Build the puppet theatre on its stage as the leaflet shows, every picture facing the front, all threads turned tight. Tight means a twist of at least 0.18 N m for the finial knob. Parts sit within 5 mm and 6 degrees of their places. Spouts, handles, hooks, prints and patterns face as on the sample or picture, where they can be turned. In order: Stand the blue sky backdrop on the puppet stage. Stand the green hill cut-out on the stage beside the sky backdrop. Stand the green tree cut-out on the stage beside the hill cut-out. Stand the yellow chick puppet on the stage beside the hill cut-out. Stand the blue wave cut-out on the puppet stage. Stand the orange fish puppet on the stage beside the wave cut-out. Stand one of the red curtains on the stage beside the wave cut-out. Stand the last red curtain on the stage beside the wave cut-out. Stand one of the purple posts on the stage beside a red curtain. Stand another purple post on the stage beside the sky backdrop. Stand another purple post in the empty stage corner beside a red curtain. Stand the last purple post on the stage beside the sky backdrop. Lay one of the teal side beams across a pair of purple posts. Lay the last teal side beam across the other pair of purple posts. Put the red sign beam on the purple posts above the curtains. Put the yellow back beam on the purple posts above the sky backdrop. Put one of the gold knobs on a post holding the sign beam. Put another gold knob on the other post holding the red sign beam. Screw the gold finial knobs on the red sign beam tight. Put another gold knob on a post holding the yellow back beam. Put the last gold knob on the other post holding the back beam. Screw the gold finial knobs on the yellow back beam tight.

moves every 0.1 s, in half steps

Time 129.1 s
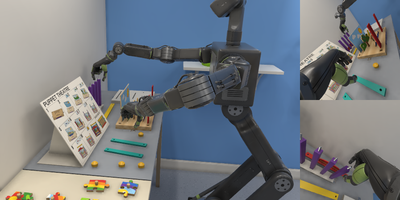C519 R423606651492600502401491510026t515519625i516575626m506543575r490540566l479539560e527566652 L483622534479591537544542421045t515483624i521423625m504423625r488422622l473421609e535555437

R504524498
hold
hold
R503496500
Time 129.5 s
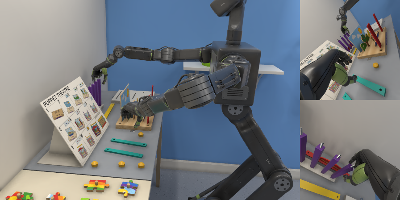C519 R423609650491600502401491510026t515519625i516575626m506543575r490540566l479539560e528567653 L483623534479591537544542421045t515483624i521423625m504423625r488422622l473421609e535555438

hold
hold
hold
L503498503
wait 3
R503498497
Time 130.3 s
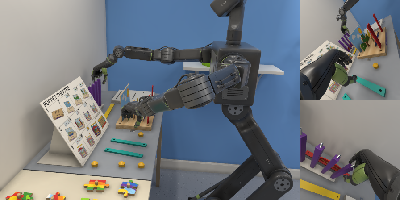C519 R423609650491600502401491510026t515519625i516575626m506543575r490540566l479539560e528567653 L483622535479591537544542421045t515483624i521423625m504423625r488422622l473421609e535555438

R501498496
R501498496
hold
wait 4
R504498498
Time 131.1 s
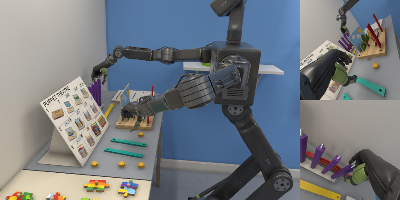C519 R423609650491600502401491510026t515519625i516575626m506543575r490540566l479539560e527567652 L483623535479591537544542421045t515483624i521423625m504423625r488422622l473421609e535555438

hold
hold
hold
Rt500506500i500493500
hold
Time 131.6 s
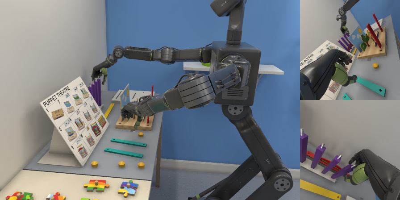C519 R423609650491600502401491510021t515521625i516572626m506543575r490540566l479539560e527567652 L483623534479591537544542421045t515483624i521423625m504423625r488422622l473421609e535555438

Rt500506500i500493500
Rt500505500i500493500
Rt500505500i500493500
Rt500505500i500492500
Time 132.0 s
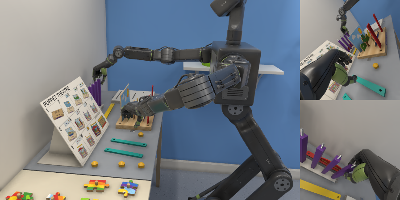C519 R423609650491600502401491510010t515528625i516563626m506543575r490540566l479539560e527567652 L483623534479591537544542421045t515483624i521423625m504423625r488422622l473421609e535555438

Rt499505500i500492500
Rt500505500i501492500
Rt500506498i501492497m500500499
Rt502518494i503482492m500500497r500501498l500500498
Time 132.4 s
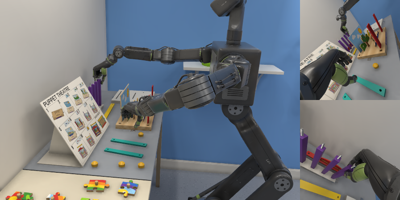C519 R423609650491600502401491510006t515529625i516558626m506543574r490540566l479539560e528567652 L483622534479591537544542421045t515483624i521423625m504423625r488422622l473421609e535555438

Rt503529488i505473486r500500497
Rt504532487i506471485m500500497r500500497l501500497
Rt504532487i506470485m500500497r500500497
Rm500500497r500500497l501500497
Rm500500497r500500497
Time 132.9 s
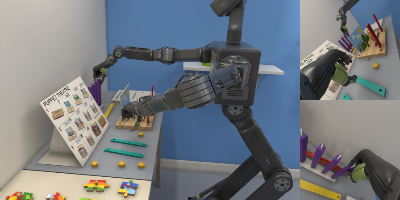C519 R423609650491600502401491510004t515531624i516558626m506544570r490540562l479539556e527567652 L483623535479591537544542421045t515483624i521423625m504423625r488422622l473421609e535555438

Rm500500497r500500497l500500498
Rm500500497r500501497l500500498
R503488500
R503472500m500500497r500501498l500501498
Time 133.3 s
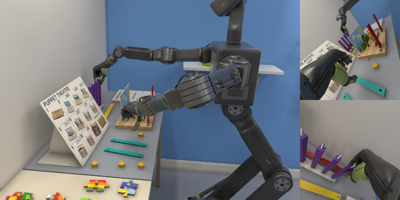C519 R423609650491600502401491510005t515531624i516558626m506544567r490540558l479539553e527567652 L483623535479591537544542421045t515483624i521423625m504423625r488422622l473421609e535555438

R513464501499500499500
R531466504
R557476508496498496500m500501498r499501499l500501499
R587488510491498495500
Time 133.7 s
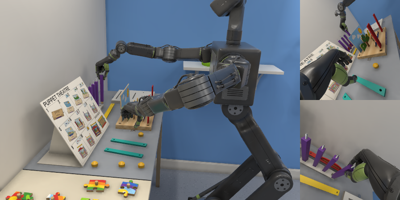C519 R429602650493600500401493510005t515531624i516558626m506544564r490541557l479541552e532566659 L483623534479591537544542421045t515483624i521423625m504423625r488422622l473421609e535555438

R607494515490498494500
R619494517490498491500r500502499l500501499e587504577
R623494515488498489500e591496569
R623496512488498489500e596494561
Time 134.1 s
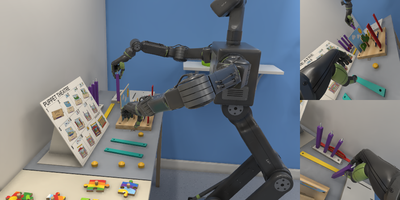C519 R454601653498600492400499509005t515531624i516558626m506545563r490543556l478542551e552567677 L483623535479591537544542421045t515483624i521423625m504423625r488422622l473421609e535556438

R621496511490498491500
R620496512490498491500
R621496514488498489500
R620494512487498491500
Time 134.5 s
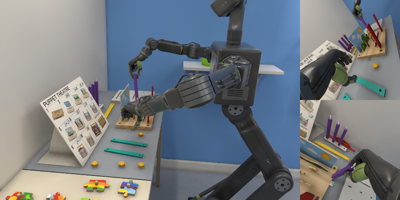C519 R481601656504599485400505508005t515531624i516558626m506545563r490543556l478542551e574564687 L483622535479591537544542421045t515483624i521423625m504423625r488422622l473421609e535555438

R607498506490498491500
R586506496491498492500
R557512484
R524516476497500497500
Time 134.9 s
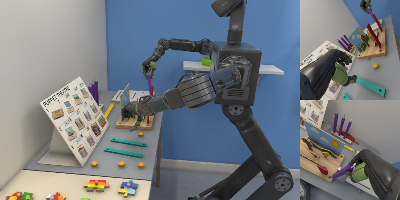C519 R500602656508597479401510507005t515531624i516558626m506545563r490543556l478542551e592558690 L484622535479591537544542421045t515483624i521423625m504423625r488422622l473421609e535555438

R504514477
hold
hold
hold
